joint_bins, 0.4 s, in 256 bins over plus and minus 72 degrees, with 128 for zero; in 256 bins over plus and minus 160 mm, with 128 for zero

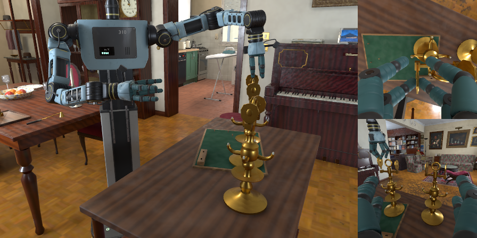R joints 25 8 -34 89 96 -38 21, 530 116 379, 32 95 6, 95 -32 0, 112, tips 19 -66 131, 19 66 131, -19 66 131, -19 -66 131. L joints -18 109 12 83 102 -81 150, 445 564 400, 7 12 -99, 89 -46 0, 24, tips 19 20 131, 19 -20 131, -19 -7 129, -19 8 129. Torso joints 823. Base. Camera 1403 -46 570, -91 25 -32, 27 96 0

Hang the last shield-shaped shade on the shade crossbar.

128 128 128 128 128 128 128 255 128 128 128 128 128 128 128 128 128 128 128 128 126 127 127 129 127 131 129 55 128 128 128 128 128 128 128 128 128 128 128 128 128 128 128 128
